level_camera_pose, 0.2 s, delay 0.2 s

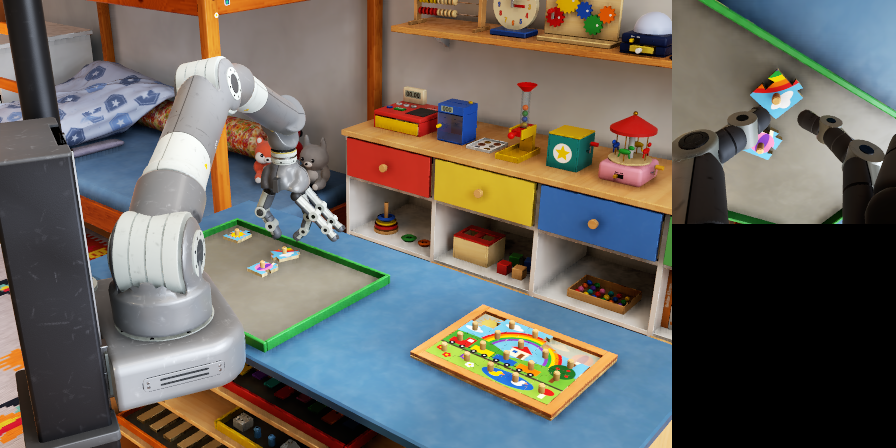R -129 771 1776, 0 100 -1, 96 0 -28, 28, tips 0 -27 175, 30 123 159, 0 25 178, -30 125 157. Base. Camera 845, -1 39 92, 100 2 0
R468693694500600499596500472028t500500500i500500500m500500500r500500500 B500500500

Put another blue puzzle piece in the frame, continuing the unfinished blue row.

R466696695500600500596500472028i500503498r500501500
